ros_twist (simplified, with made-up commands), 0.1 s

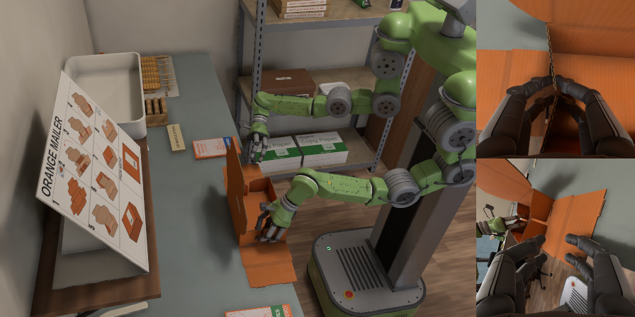R 539 -190 830, 32 82 -48, 30 -57 -77, 30, tips 18 -23 146, 18 23 146, -18 23 147, -18 -23 147. L 586 165 806, 50 2 -87, 4 -100 0, 0, tips 19 4 146, 18 -10 146, -18 -7 146, -18 6 146. Base. Camera 855 990 1889, -16 -74 -66, -98 19 3

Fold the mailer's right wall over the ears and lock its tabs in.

right_twist: {linear: {x: -0.111, y: -0.049, z: -0.034}, angular: {x: 0.40, y: 0.58, z: -0.60}}
right_gripper: {position: 0.025}
right_thumb: {thumb_x: 0.010, thumb_y: -0.047, thumb_z: 0.019}
right_index: {index_x: 0.000, index_y: 0.077, index_z: 0.028}
right_middle: {middle_x: 0.000, middle_y: 0.077, middle_z: 0.029}
right_ring: {ring_x: 0.000, ring_y: -0.077, ring_z: 0.029}
left_twist: {linear: {x: 0.000, y: 0.000, z: 0.000}, angular: {x: 0.00, y: 0.00, z: 0.00}}
left_gripper: {position: 0.000}
left_thumb: {thumb_x: 0.000, thumb_y: 0.000, thumb_z: 0.000}
left_index: {index_x: 0.000, index_y: 0.000, index_z: 0.000}
left_middle: {middle_x: 0.000, middle_y: 0.000, middle_z: 0.000}
left_ring: {ring_x: 0.000, ring_y: 0.000, ring_z: 0.000}
cmd_vel: {linear: {x: 0.000, y: 0.000}, angular: {z: 0.00}}
